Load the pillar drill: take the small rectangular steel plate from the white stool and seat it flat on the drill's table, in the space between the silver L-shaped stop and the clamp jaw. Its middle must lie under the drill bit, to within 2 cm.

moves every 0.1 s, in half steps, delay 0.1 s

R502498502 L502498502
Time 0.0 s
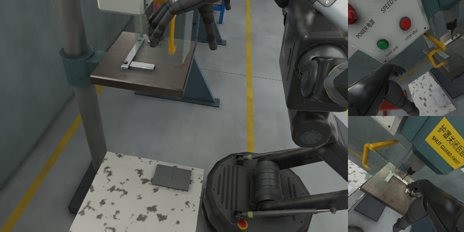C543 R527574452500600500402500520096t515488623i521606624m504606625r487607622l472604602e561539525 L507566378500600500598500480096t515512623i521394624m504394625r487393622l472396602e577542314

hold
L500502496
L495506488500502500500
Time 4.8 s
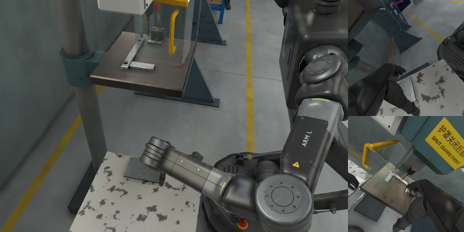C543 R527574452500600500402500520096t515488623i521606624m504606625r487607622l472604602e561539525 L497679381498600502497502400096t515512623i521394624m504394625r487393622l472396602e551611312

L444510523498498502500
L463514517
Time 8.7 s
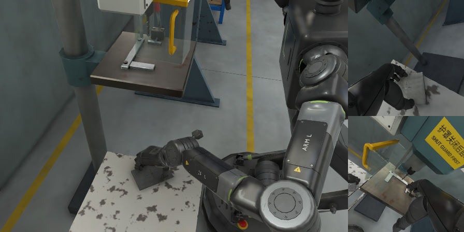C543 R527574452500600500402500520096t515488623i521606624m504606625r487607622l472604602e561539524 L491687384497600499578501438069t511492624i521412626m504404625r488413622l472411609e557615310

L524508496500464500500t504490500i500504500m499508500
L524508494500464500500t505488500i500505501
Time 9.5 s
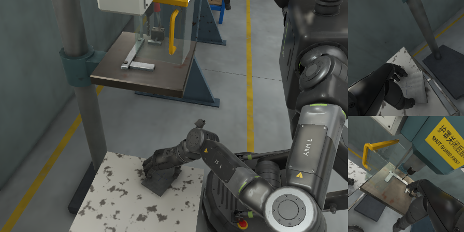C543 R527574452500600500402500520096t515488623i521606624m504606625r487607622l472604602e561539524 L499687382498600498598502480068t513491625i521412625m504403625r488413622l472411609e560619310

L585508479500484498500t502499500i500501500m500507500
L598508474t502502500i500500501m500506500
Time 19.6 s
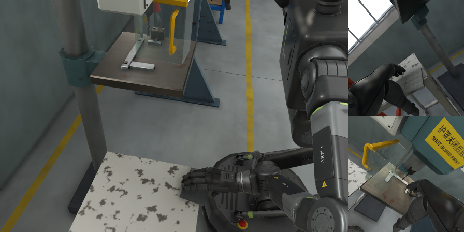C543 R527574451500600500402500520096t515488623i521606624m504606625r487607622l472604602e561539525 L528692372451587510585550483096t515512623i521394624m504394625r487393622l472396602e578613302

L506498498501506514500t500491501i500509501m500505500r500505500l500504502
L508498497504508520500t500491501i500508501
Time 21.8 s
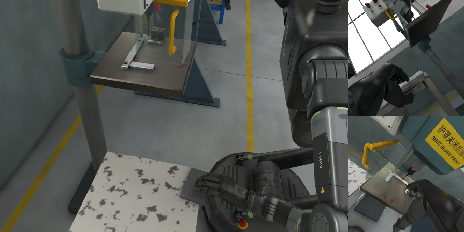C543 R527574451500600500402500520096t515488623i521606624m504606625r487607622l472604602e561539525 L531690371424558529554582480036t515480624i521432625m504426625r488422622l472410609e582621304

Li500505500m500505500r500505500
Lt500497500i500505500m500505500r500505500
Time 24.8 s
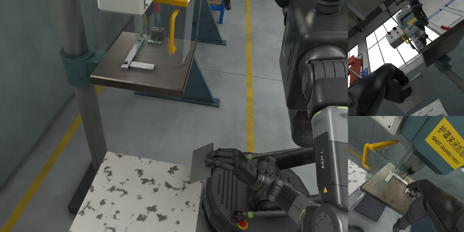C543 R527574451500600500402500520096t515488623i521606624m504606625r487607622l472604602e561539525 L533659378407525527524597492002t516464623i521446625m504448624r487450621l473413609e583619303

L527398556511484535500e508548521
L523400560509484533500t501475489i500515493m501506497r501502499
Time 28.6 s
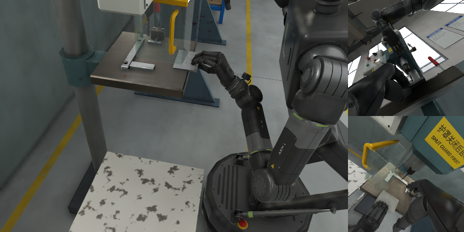C543 R527574452500600500402500520096t515488623i521606624m504606625r487607622l472604602e561539524 L523622452407508535507600497000t514465624i520450623m503449623r487450621l472432609e577667359

L502498500t515519499i497493500m500492500r502492500
Lt513518498i498492500m500491499r500489501
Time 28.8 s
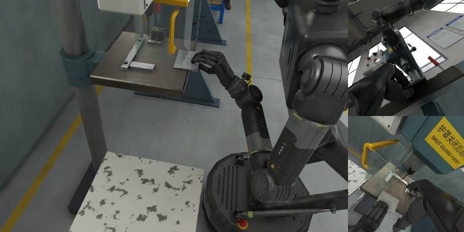C543 R527574452500600500402500520096t515488623i521606624m504606625r487607622l472604602e561539524 L523622452407508535508600497015t524474624i518444624m503443624r488443622l472427609e577667359

L502500500t512502499i501491501m500490501r499492501
Lt512495500i503493502m500488502
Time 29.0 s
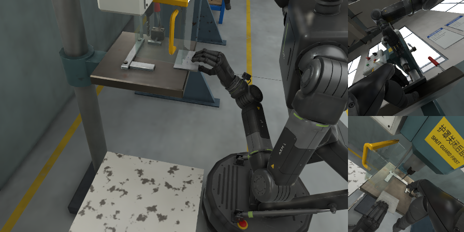C543 R527574452500600500402500520096t515488623i521606624m504606625r487607622l472604602e561539524 L523622452407508535508600497030t532484623i517441623m503438623r488438622l472427609e578667359

Lt511492500m501489502
Lt510494498i502499501m501492501r500500499
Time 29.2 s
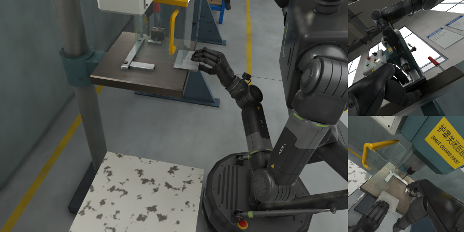C543 R527574452500600500402500520096t515488623i521606624m504606625r487607622l472604602e561539524 L523622452407508535508600497032t539480623i519435625m503431625r487435622l472427609e578667359

Lt510497497
Lt510498497
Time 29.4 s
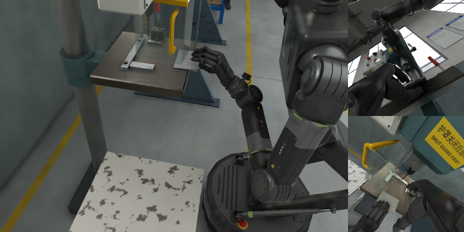C543 R527574452500600500402500520096t515488623i521606624m504606625r487607622l472604602e561539524 L523622452407508535508600497031t545477622i520435625m504426625r487435622l472427609e578667359

Lt510499497
Lt510499497
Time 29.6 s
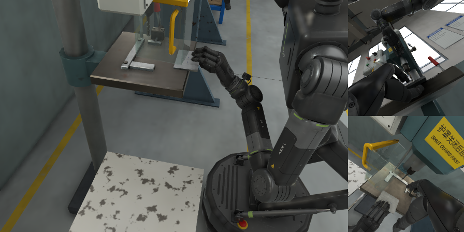C543 R527574452500600500402500520096t515488623i521606624m504606625r487607622l472604602e561539524 L523622452407508535508600497031t552476620i521435625m504425625r487435621l472427609e578667359

Lt510499496
L510498501500500494500t509499496
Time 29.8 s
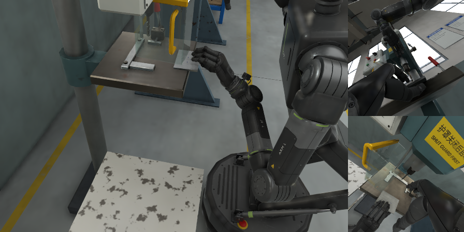C543 R527574452500600500402500520096t515488623i521606624m504606625r487607622l472604602e561539524 L523622452407508535508600497030t558475618i521435625m504425625r487435621l472427609e578667359

L524496502497498486500t509499495
L540496503494496478500t509498495
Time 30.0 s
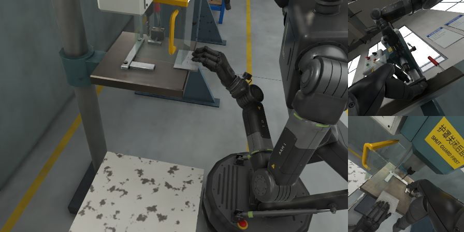C543 R527574452500600500402500520096t515488623i521606624m504606625r487607622l472604602e561539524 L524622452407511535510599497030t564475615i521435625m504425625r487435621l472427609e578667359

L548496504494494472500t509498495
L540504503494496470500t509498495e557512534
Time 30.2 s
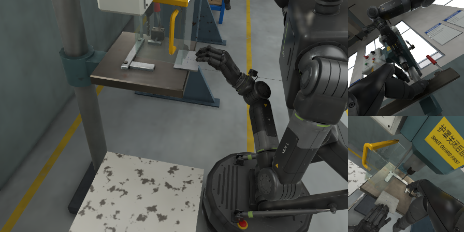C543 R527574452500600500402500520096t515488623i521606624m504606625r487607622l472604602e561539524 L528622452407519533518598495029t570474612i521435625m504425625r487435621l472427609e583668361

L522512502496498472500t509498495
L502516502496498476500t508498494
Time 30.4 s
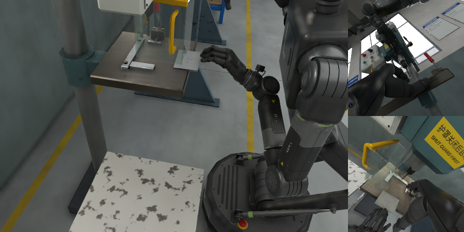C543 R527574452500600500402500520096t515488623i521606624m504606625r487607622l472604602e561539524 L532624452410529531528596493027t575472609i521435625m504425625r487435621l472427609e590670365

L488508503497500482500t508498494
L484500501497500486500t508497493
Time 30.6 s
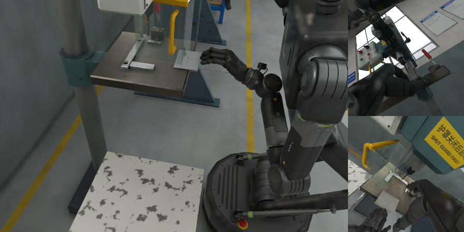C543 R527574452500600500402500520096t515488623i521606624m504606625r487607622l472604602e561539524 L532626453412537530536593492026t580471605i521435625m504425625r487435621l472427609e592670367

L482494501497500488500t507497493
L480496504497500486500t507497493i501500500
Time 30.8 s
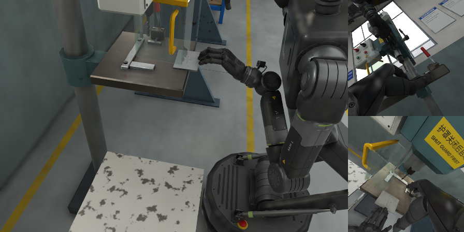C543 R527574452500600500402500520096t515488623i521606624m504606625r487607622l472604602e561539524 L531626453414540530540591491024t585470601i521435625m504425625r487435621l472427609e593670369

L474496504497500486500t507497493
L472494506497500484500t507497493i501500500r500499501
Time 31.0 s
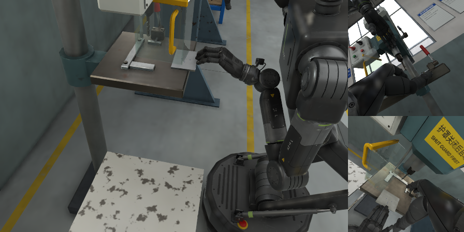C543 R527574452500600500402500520096t515488623i521606624m504606625r487607622l472604602e561539524 L529625453416545530544589490022t589467597i521435625m504425625r487435621l472427609e593671371

L468494507497500484500t506497492
L468494507497500484500t506496492
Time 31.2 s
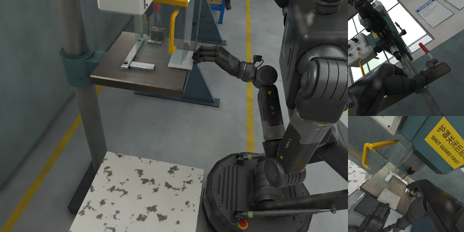C543 R527574452500600500402500520096t515488623i521606624m504606625r487607622l472604602e561539524 L526625454418550529549587489020t594466592i522436625m504425625r487435622l472427609e592671375

L468496505495500484500t506496491i499500500
L476494504497500488500t507495489i499499500
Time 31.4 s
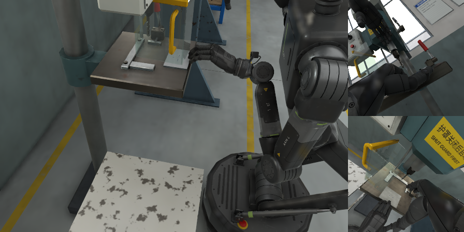C543 R527574452500600500402500520096t515488623i521606624m504606625r487607622l472604602e561539524 L523625455421554528553584488018t598463587i522436625m504425625r487435622l473426609e590671379

L486496501t508493486r500499500
L496498500500500498500t507492484i499498500r500500499
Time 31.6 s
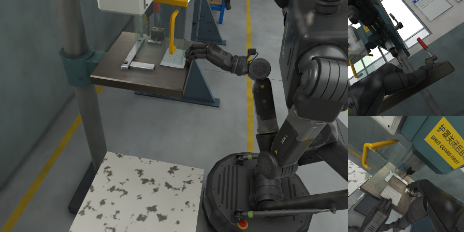C543 R527574452500600500402500520096t515488623i521606624m504606625r487607622l472604602e561539524 L521625455423558528557581487015t602460580i521436625m504425625r487435622l472426609e589671382

Lt506492484i499498501
Lt504493486i500498501
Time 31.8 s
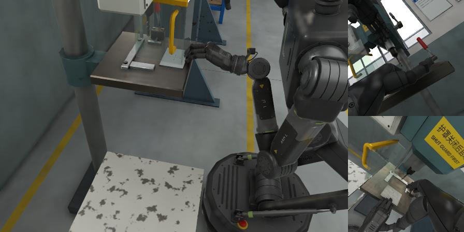C543 R527574452500600500402500520096t515488623i521606624m504606625r487607622l472604602e561539524 L521625455423558528557581487011t606456573i521436625m504425625r487434622l472426609e588671383

Lt503494488
Li502498501
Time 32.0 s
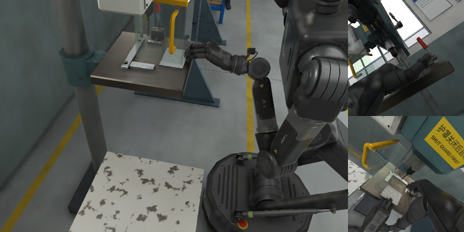C543 R527574452500600500402500520096t515488623i521606624m504606625r487607622l472604602e561539524 L521625455424558528557581487006t610451561i520435626m504425625r487435621l472426609e588671383

L500500498i503498501
hold
